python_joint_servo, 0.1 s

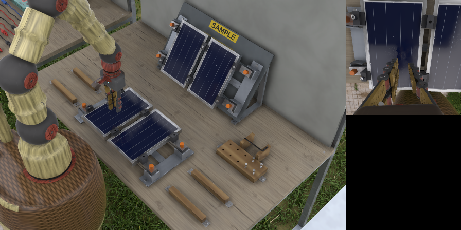R joints -17 -3 41 115 3 28 9, 397 121 150, -2 2 -100, 10 -99 -2, 22. Torso joints 319. Base. Camera -280 -1014 1475, 45 52 -73, 75 -66 0
arm.servo_j([-0.301, -0.061, 0.717, 2.001, 0.048, 0.491, 0.156])
arm.gripper.move(0.022)
torso.move(0.319)
base.move(0.000, 0.000, 0.000)

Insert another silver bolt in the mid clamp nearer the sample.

arm.servo_j([-0.156, -0.034, 0.710, 1.970, 0.004, 0.502, 0.057])
